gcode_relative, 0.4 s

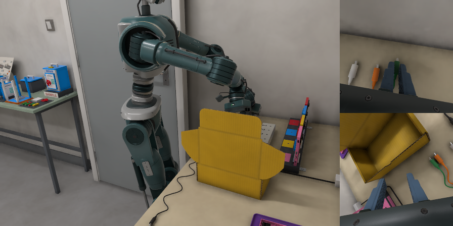R 416 -174 148, 3 -51 -86, -64 65 -41, 42. L 540 256 32, 25 63 -73, 91 -42 -5, 10. Base. Camera 281 -1260 676, -13 92 -38, 99 12 -6

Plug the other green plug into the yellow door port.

T1 G91 G1 X-25.4 Y27.7 Z-34.7 A-3.1 B18.5 C11.3 S42.2
T2 G91 G1 X0.9 Y1.8 Z-0.2 A-0.5 B0.5 C0.0 S0.0
